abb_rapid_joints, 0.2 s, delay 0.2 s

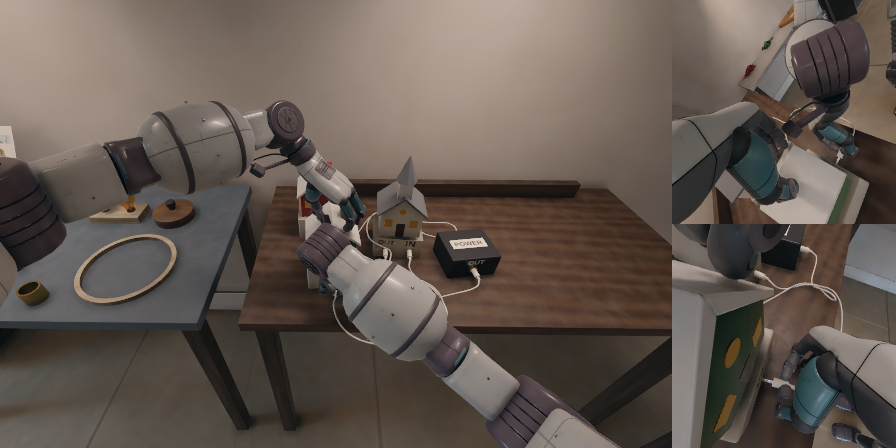R joints 43 17 -45 100 17 -112 147, 652 -44 24, 30 37 -88, -10 -90 -41, 0, tips 24 42 134, 30 69 136, 9 56 78. L joints 93 25 -88 76 116 -66 -81, 734 -48 212, 18 -9 -98, 49 87 1, 52, tips 21 -22 153, 29 -94 154, 6 -94 154. Torso joints 552. Base. Camera 134 -6 702, 76 -6 -64, -8 -100 0
T_ROB_R: MoveAbsJ [42.6,17.2,-45.3,99.7,17.1,-112.4,146.7], vmax, fine, tool0;
T_ROB_R: g_MoveTo 0.0;
T_ROB_R: Set_thumb [24.4,42.3,133.7];
T_ROB_R: Set_index [29.6,68.7,136.1];
T_ROB_R: Set_middle [8.8,56.4,78.3];
T_ROB_L: MoveAbsJ [92.8,25.0,-88.3,75.7,116.2,-65.7,-81.0], vmax, fine, tool0;
T_ROB_L: g_MoveTo 52.0;
T_ROB_L: Set_thumb [21.3,-21.7,153.0];
T_ROB_L: Set_index [29.5,-94.4,154.4];
T_ROB_L: Set_middle [5.7,-93.7,154.2];
Set_torso [552.2];
Set_base [0.0,0.0,0.0];

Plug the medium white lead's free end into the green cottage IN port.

T_ROB_R: MoveAbsJ [42.9,16.9,-45.2,98.7,17.1,-112.0,146.7], vmax, fine, tool0;
T_ROB_R: Set_thumb [27.1,56.0,127.7];
T_ROB_R: Set_index [30.2,54.6,128.0];
T_ROB_R: Set_middle [8.8,56.4,78.4];
T_ROB_L: MoveAbsJ [91.7,24.4,-88.9,74.3,117.0,-65.1,-82.5], vmax, fine, tool0;
T_ROB_L: g_MoveTo 35.5;
T_ROB_L: Set_thumb [21.3,-27.8,153.0];
T_ROB_L: Set_index [29.5,-91.2,154.4];
T_ROB_L: Set_middle [5.7,-92.7,154.2];
